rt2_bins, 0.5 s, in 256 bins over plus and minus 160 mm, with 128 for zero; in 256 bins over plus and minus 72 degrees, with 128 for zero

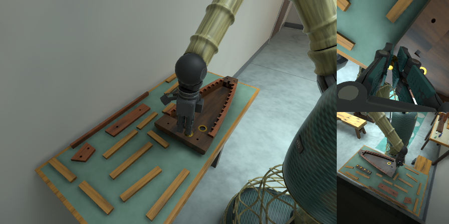R 566 18 109, 1 0 -100, -1 -100 0, 10. Base. Camera 492 467 587, 22 -71 -67, -96 -29 0

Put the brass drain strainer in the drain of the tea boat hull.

0 102 63 117 128 128 128 254 128 128 128
